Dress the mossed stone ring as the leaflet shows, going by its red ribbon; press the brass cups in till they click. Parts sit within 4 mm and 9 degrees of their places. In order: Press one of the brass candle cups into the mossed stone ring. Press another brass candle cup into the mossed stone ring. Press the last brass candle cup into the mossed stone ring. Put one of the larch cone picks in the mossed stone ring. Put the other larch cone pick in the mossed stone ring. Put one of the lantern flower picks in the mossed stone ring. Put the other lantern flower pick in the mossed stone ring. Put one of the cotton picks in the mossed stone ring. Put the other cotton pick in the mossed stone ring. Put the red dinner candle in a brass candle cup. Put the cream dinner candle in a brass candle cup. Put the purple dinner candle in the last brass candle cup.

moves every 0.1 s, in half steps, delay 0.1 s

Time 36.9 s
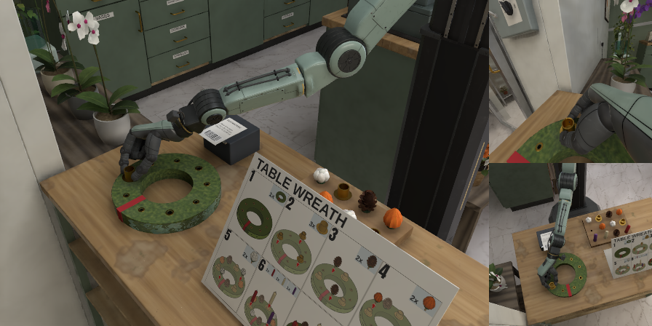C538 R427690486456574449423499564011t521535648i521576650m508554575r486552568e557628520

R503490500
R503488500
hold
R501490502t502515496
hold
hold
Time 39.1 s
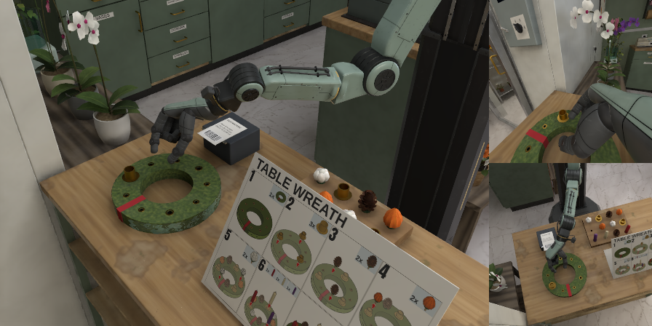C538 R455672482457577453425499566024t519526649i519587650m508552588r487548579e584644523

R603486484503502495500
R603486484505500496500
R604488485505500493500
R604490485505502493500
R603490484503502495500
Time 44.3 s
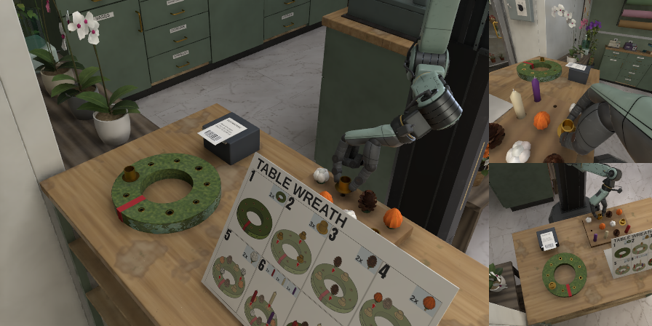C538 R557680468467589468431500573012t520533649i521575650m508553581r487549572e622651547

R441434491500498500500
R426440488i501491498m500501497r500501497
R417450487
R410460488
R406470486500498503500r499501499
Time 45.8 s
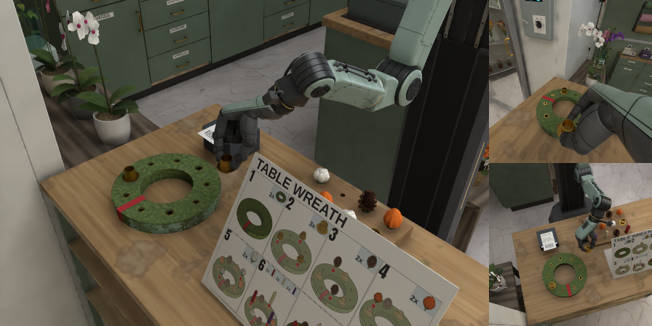C538 R484661458469589467428500569013t520533649i521576650m508554576r486551567e586641509

R408534485
R415542487498498501500
R423550488
R441556491
R462558492
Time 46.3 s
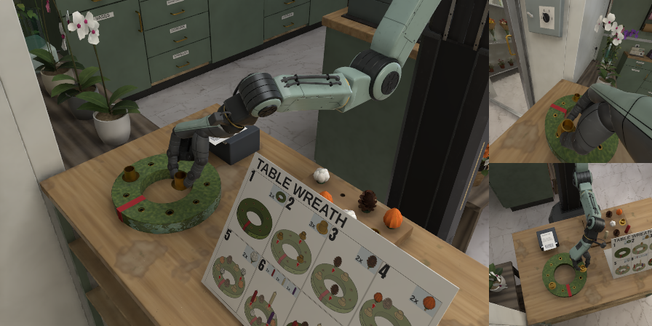C538 R460672454469589466427500568013t520533649i521576650m508554576r486551567e572633504

R481554495
R493542498
R499530498
hold
hold
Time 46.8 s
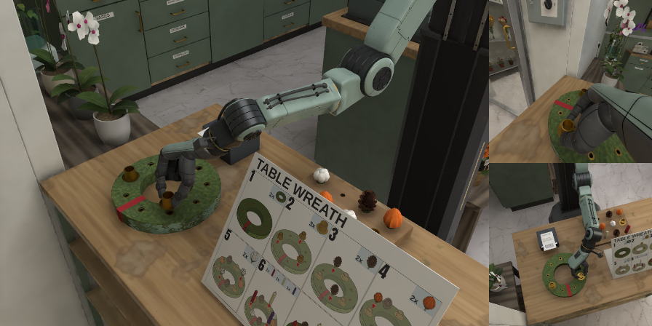C538 R456683453469589466427500568013t520533649i521576650m508554576r486551567e570631503

hold
hold
hold
R500504503499500496500t501515496i502486496
R497508505497500493500t501517495i502485495
R495510504t501518495i502484495
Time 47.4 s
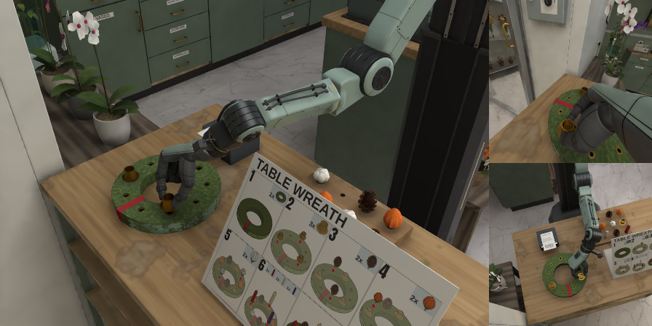C538 R456684454471589465427503568012t520534648i521576650m508554576r486551567e569631503

R498512501499498498500
R500514500
R502514499
R500514500
R501516502
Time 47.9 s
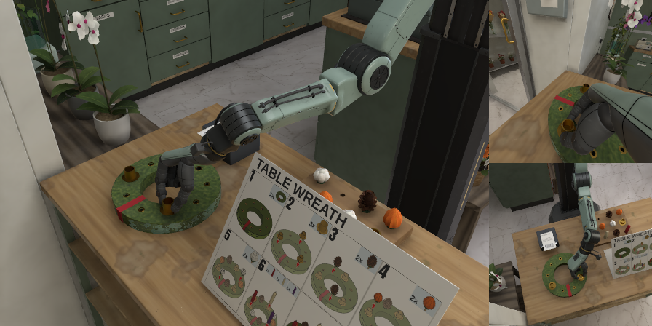C538 R455688454472589464426504567012t520534648i521575650m508554576r486551567e568630503

R501516502
R502518499
R503524500
R503532500
R500536500
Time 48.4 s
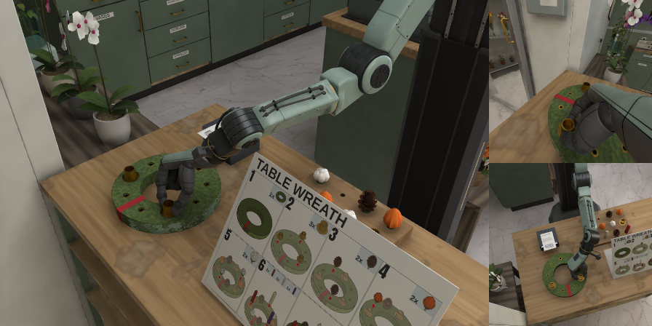C538 R455689454471589464426503567012t520534648i521575650m508554576r486551567e568630503

R503540500t501516496i503483495
hold
R502538499
R503528497
R503516497
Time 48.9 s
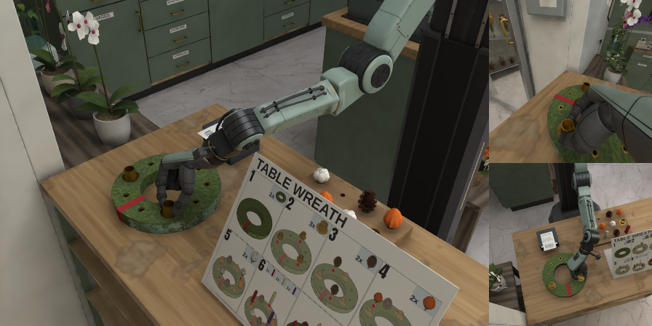C538 R455689454470588464426503568012t521533649i522574649m508554576r486551567e568630503

R503508497
R502500499
R502494499
R502490499
R502490499
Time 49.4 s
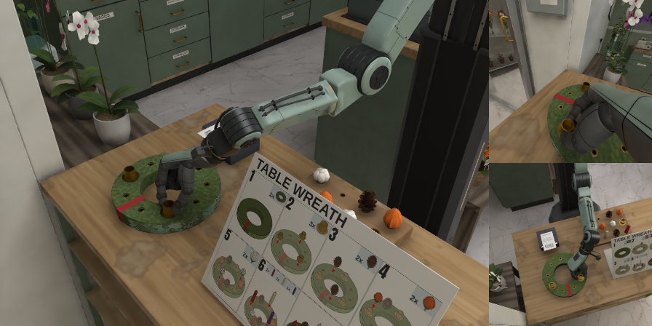C538 R455689454472589465426504568012t520534648i522575650m508554576r486551567e568630503

R502490499
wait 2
Rt502511497i502486496
R500490500t501504499i501495499
Rt500499500i500501500
R503490500
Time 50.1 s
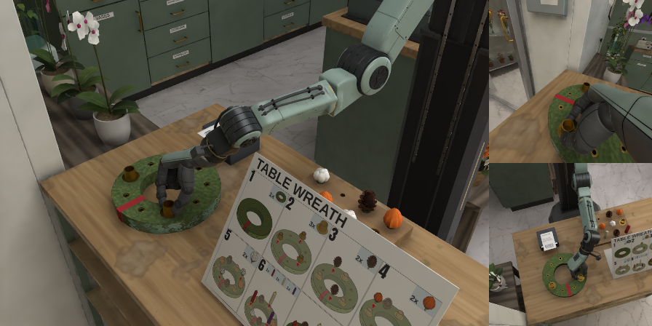C538 R455688454472589464426504567013t518533648i521576650m508554576r486551567e568630503

Rt501499500i500501500
R501498502
R501488502t501497500i500502499
R503474500t500494500i498508499m500499504r500499503
R512462498t500494500i498509499m500499508r501498507
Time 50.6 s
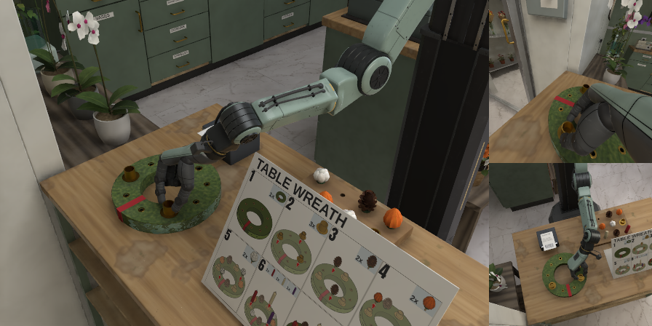C538 R455685454472589464426504568017t519530648i521579650m508554576r486551567e569631504

R526454497502498499500t500497500i499506500m500498509r501497508
R549454491502496499500i500501500m500500507r500499507
R570460485500494500500m500500505r500500505
R584466483500492500500
R593470481502490499500m499500502r500500502
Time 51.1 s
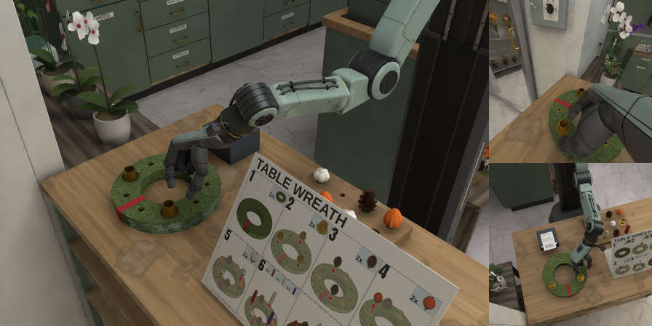C538 R468673451473589464424503565024t519526648i520586650m508552588r487549578e579637506

R597476480502490499500
R599482479502490499500
R599486479502488499500
R600488481502488499500
R600490481502490499500
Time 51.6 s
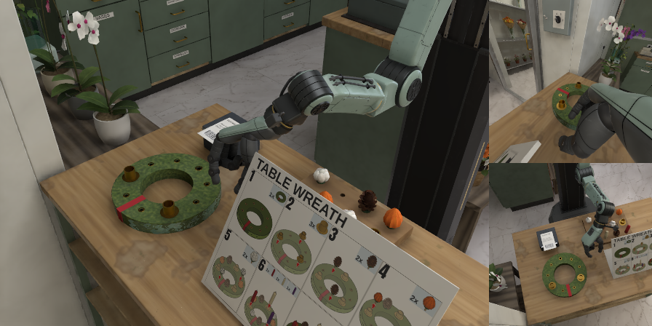C538 R495666446476590462418502557024t519526648i520586650m508552589r486549580e595645511

R600492481502490499500
R602494479502490499500
R602496479502490499500
R599498479502488499500
R600500478502488499500
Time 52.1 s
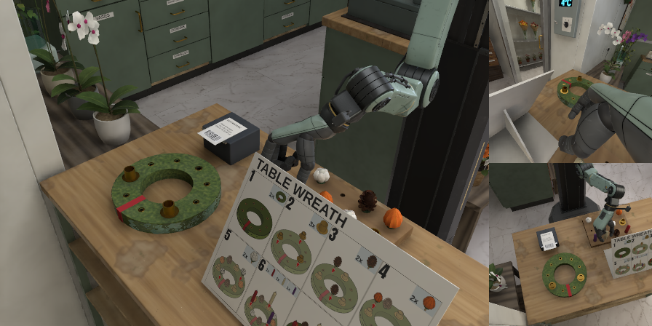C538 R523664440479590461413501550024t519526648i520586650m508552589r486549580e607648517

R600500481502490499500
R600502481502490499500
R599506479502490499500
R599508479502488499500
R590510481502490499500
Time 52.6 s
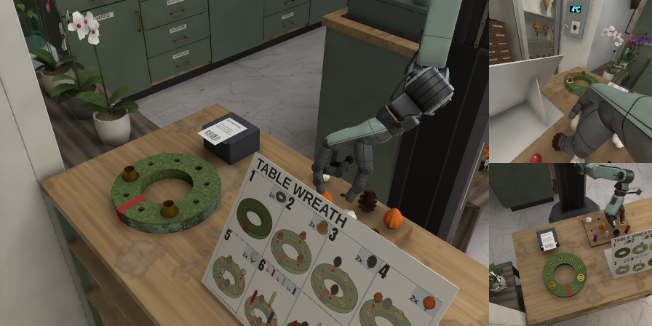C538 R551664434482590461409500541024t519526648i520586650m508552589r486549580e615650523

R575512485502492499500
R558516486502492499500
R541520490
R520514496
R507504499499498498500
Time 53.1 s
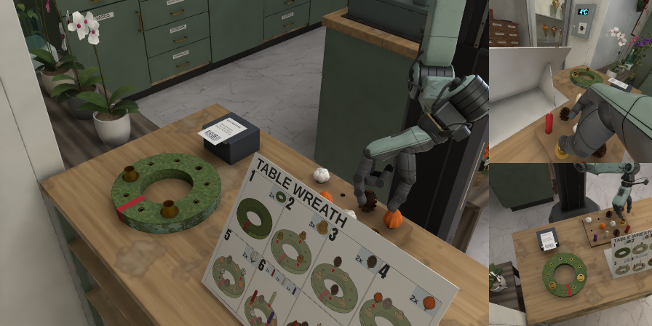C538 R568668431484591461407499536024t519526648i520586650m508552589r486549580e618650525

hold
hold
R498520501
R500542500
R500558500
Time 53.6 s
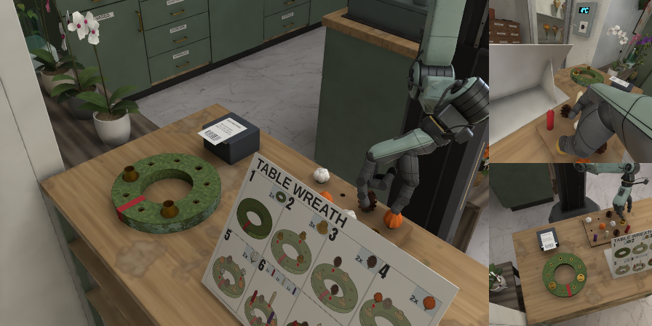C538 R568671431485591460406500535024t519526648i520586650m508552589r486549580e618651527

R500564500
R500562500
R500554500
R500542500
R501530502
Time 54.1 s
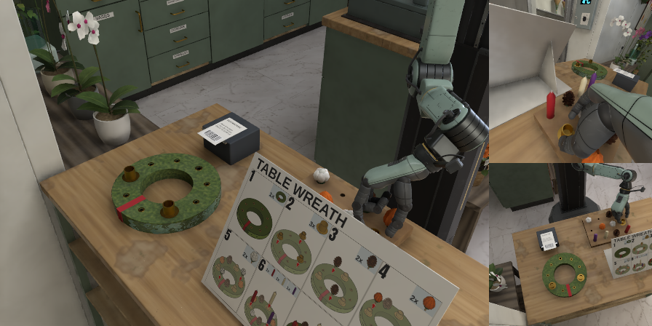C538 R568687431485591461406500535024t519526648i520586650m508552589r486549580e619651530

R501516502
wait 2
Rt500501500
Rt500505500i500496500
hold
Rt500504500
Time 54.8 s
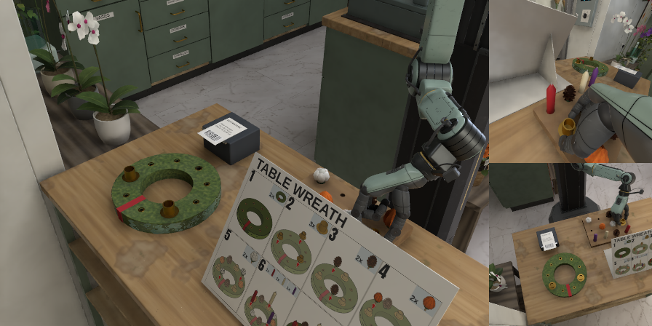C538 R568690431485591460406500535020t519529648i520584650m508552589r486549580e619651531

Rt500503500i500496500
Rt500503500
Rt500503500i500496500
Rt500504500i500496500
Rt500504500i500496500
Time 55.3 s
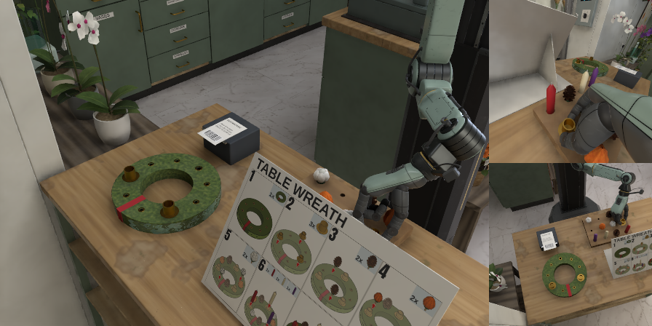C538 R568690431485591460406500535013t520534649i520580650m508552589r486549580e619651531

Rt500501500i500501500
Rt500502499i500497499
Rt500506498i501493498m500500497r500500497
R500498500t501509498i502490498m501500496r500500496
R500486500i501491498m501500496
R498470501t501509498i501491498m500500496r500500497
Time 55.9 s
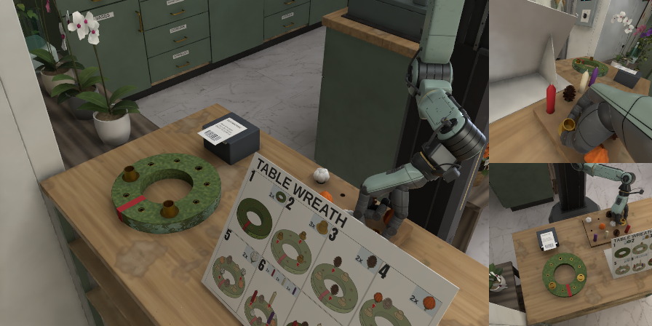C538 R568690431485591460406500535010t519536648i521578650m508552586r486549576e619651531

R494454502m500500496r500500497
R489440506m500500496r500500497
R473434517500498500500m500500496r500501497
R456432528500494500500
R441438538500492500500m500500497r500501497
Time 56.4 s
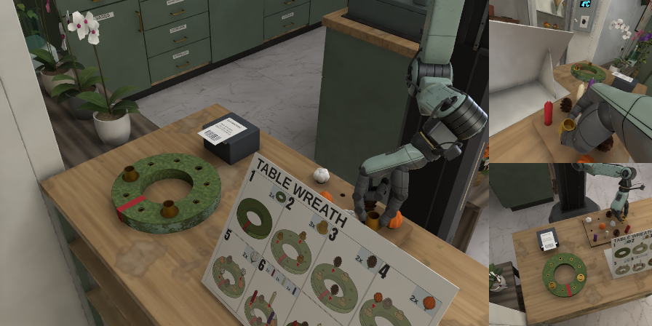C538 R564675434486591460406500534010t519536648i521577650m508552579r486549572e618651530

R430448544500494500500
R421458549501494502500m500501498r500501497
R419466550501492502500
R419474553498492501500
R418478554500492503500
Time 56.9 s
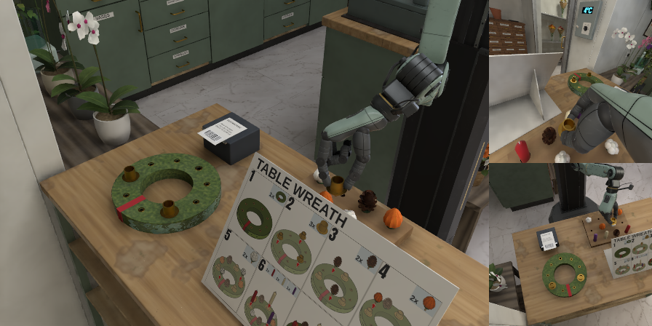C538 R543662446490591459403501526010t519536648i521577650m508553577r486551568e617651533

R415482554500492503500
R415488554501492502500
R415494554501492502500
R415496554500492503500
R413498555498492501500
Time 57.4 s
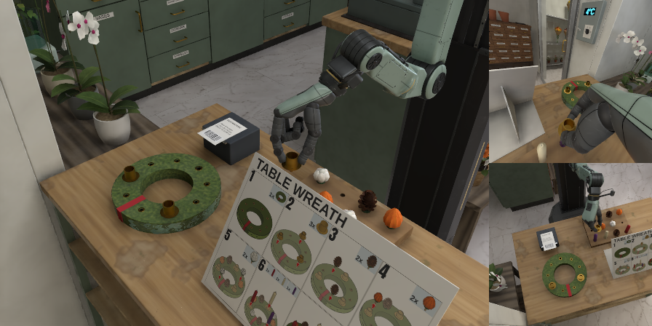C538 R520659462493591458401501517010t519536648i521577650m508553576r486551568e612651531

R415504554500492500500
R415508554501492502500
R415512554501492502500
R415516554501492502500
R416520552501492502500t502509498m500501499r500501500
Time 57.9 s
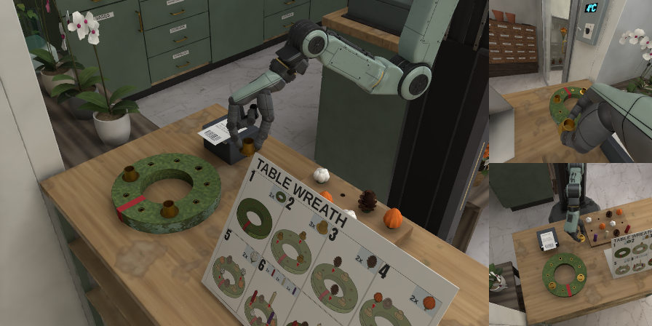C538 R496661477497591458400501508010t519536648i521577650m508553576r486551568e599649530

R419528550498492501500
R421534549498494501500
R427544546501494502500
R437552540501494502500
R455554527
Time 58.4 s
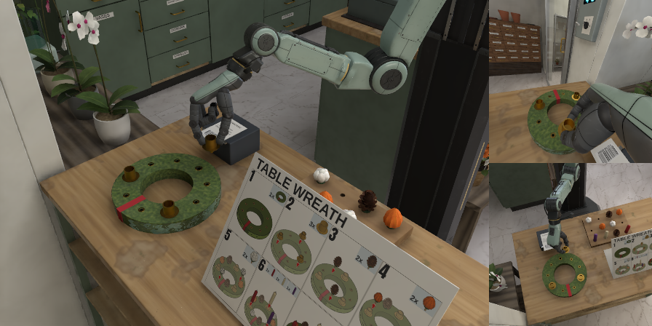C538 R475670491501591458400501499011t520536648i521578650m508554576r486552568e585645533

R471554515501498502500
R486546509
R497536503
R502522499
hold
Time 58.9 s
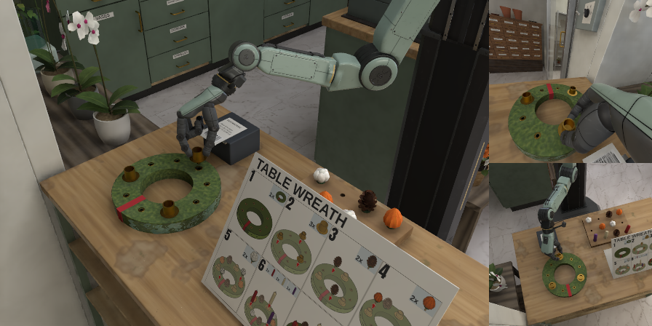C538 R469682495501591458400500498011t520536648i521578650m508554576r486552568e583644533

hold
hold
hold
R499504498t502511497i501489497
R499508498t503515496i502486496
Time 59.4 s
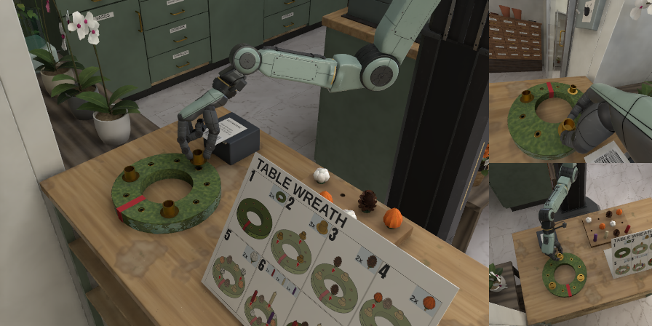C538 R469683495501591458400500498011t520536648i521577650m508554576r486552568e583644533

R500510500i502485496
R500512500t502516496
R500514500
R500514500
R500516500i502484495
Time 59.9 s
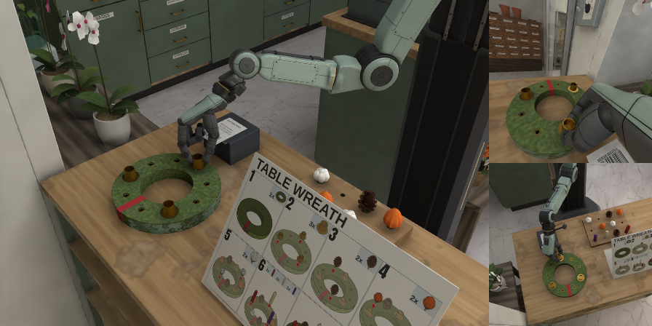C538 R469687494501591458400500498010t520537648i520578650m508554576r486552568e583644533

R500516500
R501516502
R501518502
R502524499
R502532499
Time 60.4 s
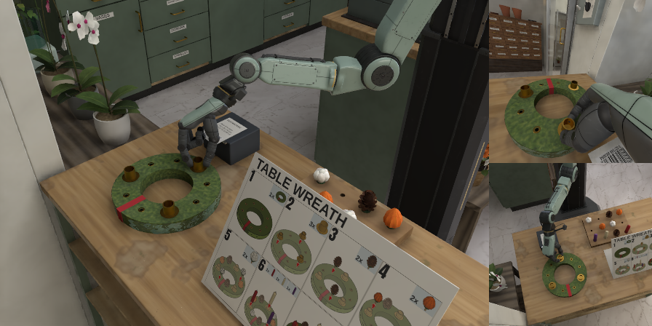C538 R469689495500590457400499498010t522536649i521577649m508554576r486552568e583644533

R503534500
R504536499
hold
R504534499
R504524499
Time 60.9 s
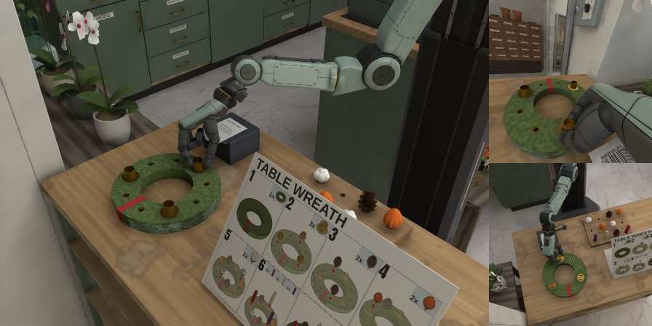C538 R468690495499590457400497498011t522535649i521575649m508554575r486552568e584644533

R504514499
R504504499
R504496499
R503490500
R502488499
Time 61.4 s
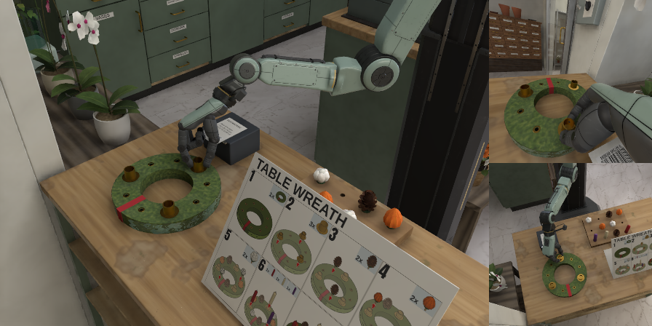C538 R469689495501591458400500498010t521536649i521577649m508554576r486552568e584645533

R502488499t500515495
hold
R501490502
hold
Rt501511497i502487497
R500490500t501504499i501496499
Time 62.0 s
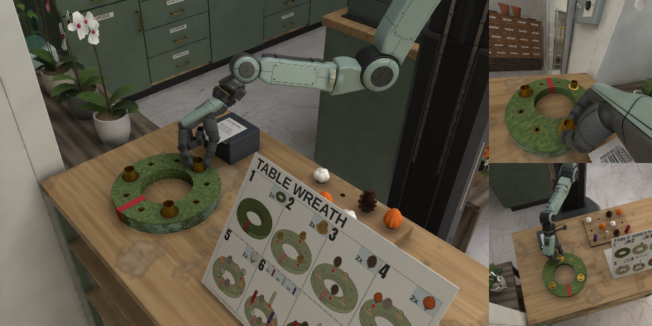C538 R469689494501591458400500498010t520536648i520577650m508554576r486552568e584644533

R500488500t500499500i500500499
Ri500501500
R501498502
R501500502t500499500i500501500
R501496502t500497500i499503500
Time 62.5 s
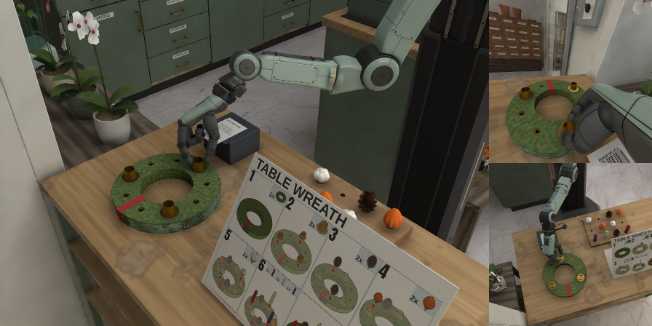C538 R469687494501591458400500498014t520534649i520579650m508554576r486552568e583644533

R501486502t500492500i499506500m500499504r500499503
R503474500t500490500i499509500m500498508r500499506
R506458498t500490500i500510500m500498509r500499506
R515448493497502500500i500506500m500500507r500499506
R533440486497508500500m500500506r500498505
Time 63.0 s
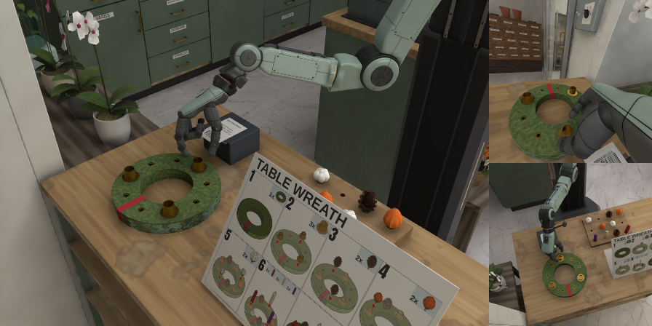C538 R470677494500590457400500499031t520522649i520591650m508552585r486550575e584645533

R552436481497510500500r500498505
R569440475496514501500
R583448469494516502500
R592458467493516501500
R596468466493518501500
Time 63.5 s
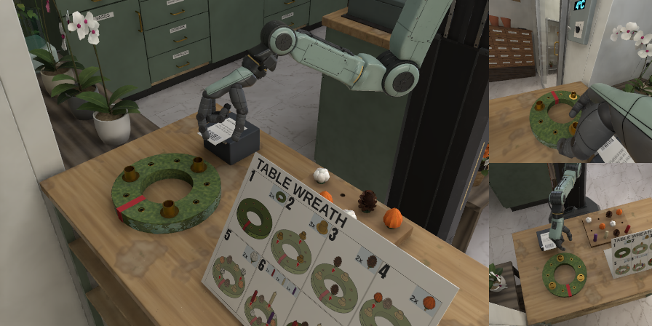C538 R489662487492588454401498513032t520521649i520592650m508552589r486548580e601649533

R596476463493520501500
R598480462493518501500
R598486465493518501500
R595490464493518501500
R590494465493516501500
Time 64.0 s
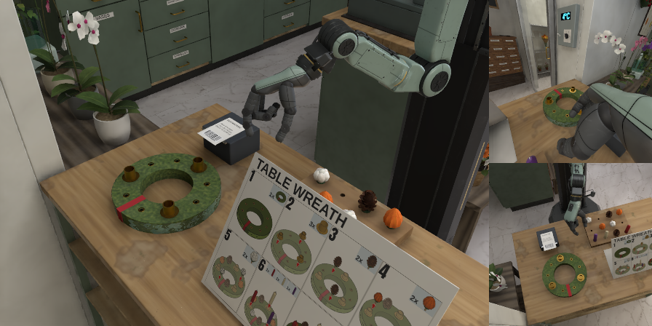C538 R516656477481585451405497532032t520521649i520592650m508552589r486548580e621651538

R584498468493516501500
R579502470494514499500
R574504471494514499500
R573504472496514501500
R573506472496512501500
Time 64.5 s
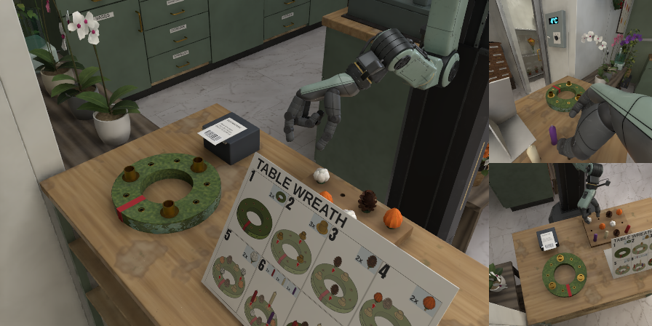C538 R537655469471582450412497547032t520521649i520592650m508552589r486548580e628650548

R571510473494512499500
R570510472494512499500
R571514471496514501500
R574520471496514501500
R573524472494512499500
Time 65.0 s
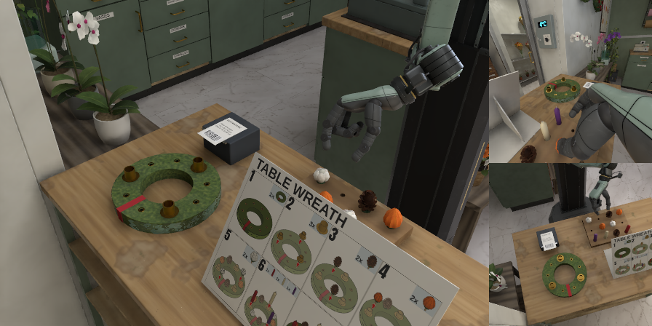C538 R556658461462578451419498559032t520521649i520592650m508552589r486548580e623650551

R570530472494512499500
R562536475496512498500
R542542482499508498500
R522538490
R510522497
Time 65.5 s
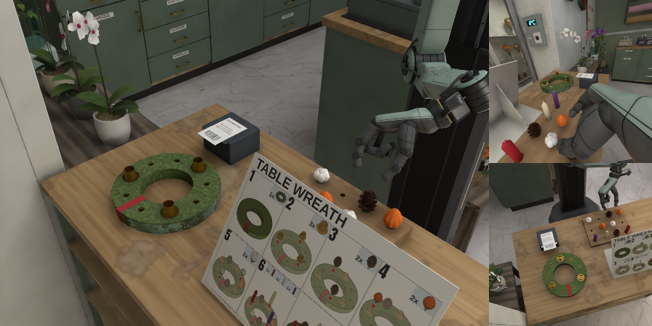C538 R570667456457576452425499566032t520521649i520592650m508552589r486548580e620650548

R503506500
hold
hold
R500520500
R500540500
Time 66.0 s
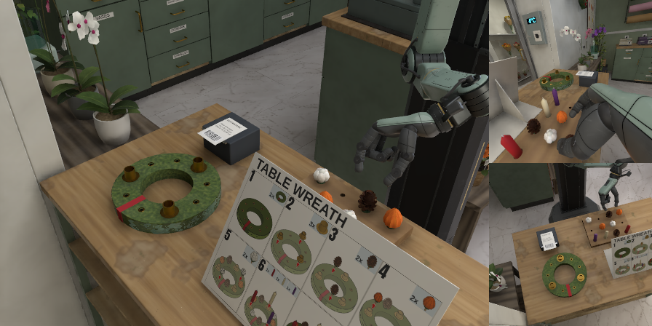C538 R570670456458577452424500566032t520521649i520592650m508552589r486548580e620650549

R500554500
R500560500
R500558500
R501552502
R501540502
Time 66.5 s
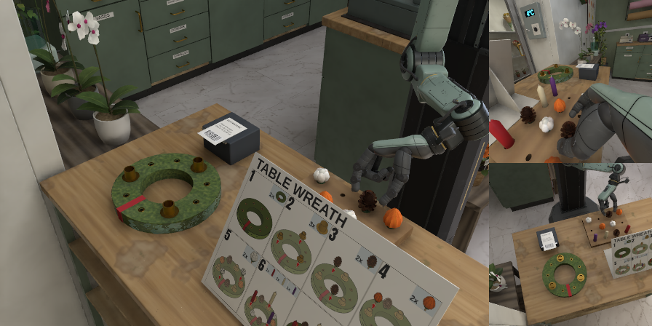C538 R570685456458577452425500566032t520521649i520592650m508552589r486548580e620650551

R500528500
R500514500
hold
hold
R500500500t500504500i500497500
Rt500505500i500495500
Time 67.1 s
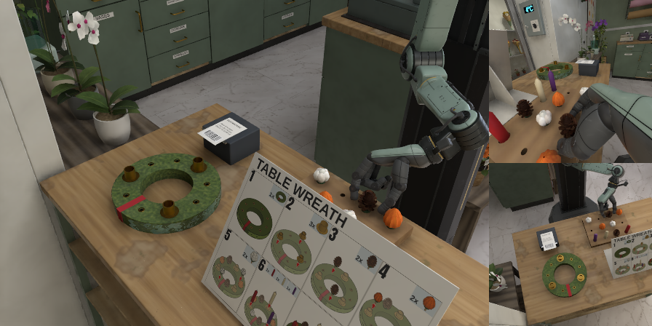C538 R570689456458577452424500565031t520522649i520591650m508552589r486548580e620650552

Rt500505500i500495500
Rt499504500i500495500
Rt499504500i500495500
Rt500504500i501495500
Rt500504500i500495500
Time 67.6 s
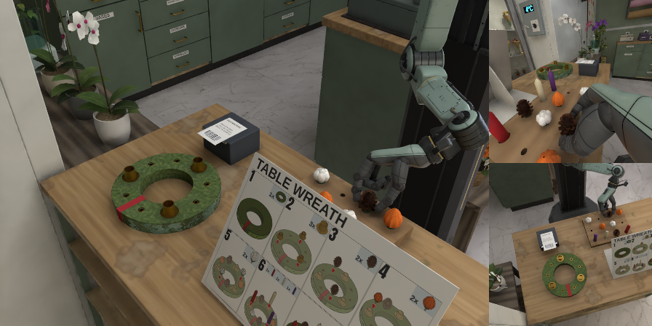C538 R570689456458577452424500565020t519528649i520583650m508552589r486548580e620650552

Rt500501500i500498500
Rt500505499i500495499m500500499r500500498
Rt501509498i502491498m500500496r500500496
R500492500t501510498i502490498
R500478500t501511498i502489498m500500496r500500496
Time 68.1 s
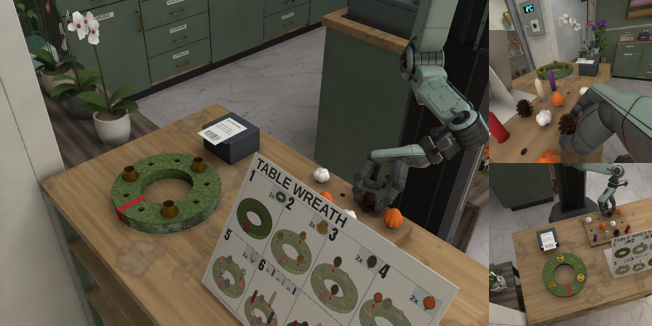C538 R570689456458577452424500565018t519530649i521582650m508552586r487548576e620650552

R500460500m500500496r500500497
R500444500m500500496r500500497
R486432499500502500500m500500496r500501497
R463426499
R440432499500502500500m500500496r500501497
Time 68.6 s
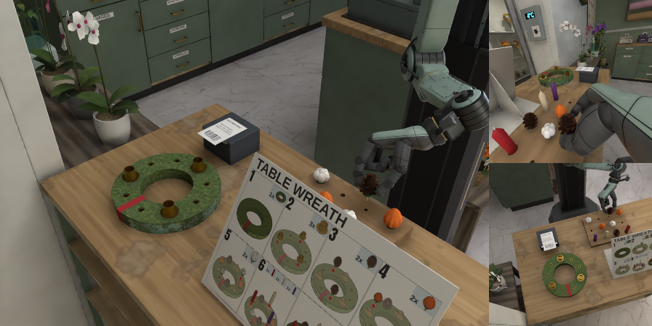C538 R566673456458577452425500566018t519530649i521582650m509552580r486549571e620650549

R423442500498504501500
R412454499m500501498r500501497
R405462500500504503500
R402470500500506503500t502511498m500502499r500502499
R401478498
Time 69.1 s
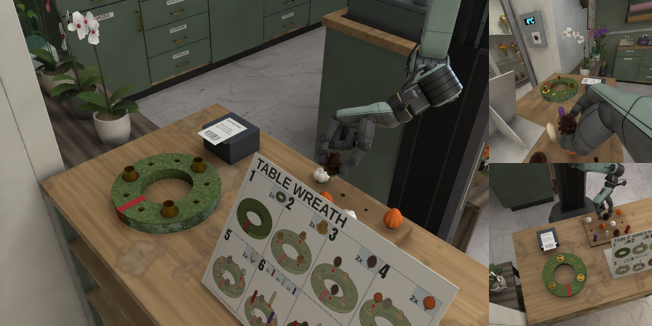C538 R542660456457577453427501568019t519530649i521582650m508554576r486551568e620651539

R399482499501504502500
R398486501501506502500
R396490499500506503500
R398494498
R399496499500504500500
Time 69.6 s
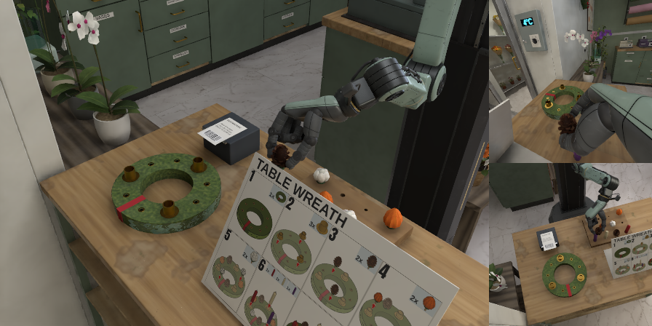C538 R513656456455577454429500570019t520530649i521582650m508554576r486552568e611650525

R398500501500506500500
R396502499500506503500
R398506498500504503500
R398508498500504500500
R398512498500504500500
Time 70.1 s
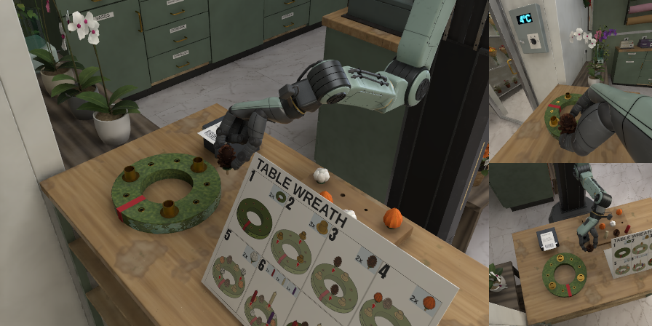C538 R485657456454577456432500573019t520530649i521582650m508554576r486552568e594645515

R399516499500504503500
R399520499500504503500
R402526500500504500500
R403532498500504500500
R411538498498504501500
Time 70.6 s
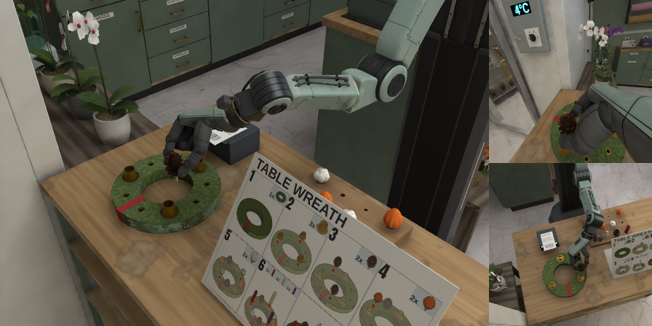C538 R456663456452577458434500575019t520530649i521582650m508554576r486552568e576636507

R422544499498504501500
R435550499
R450552499500502500500
R470552498500502500500
R486546499
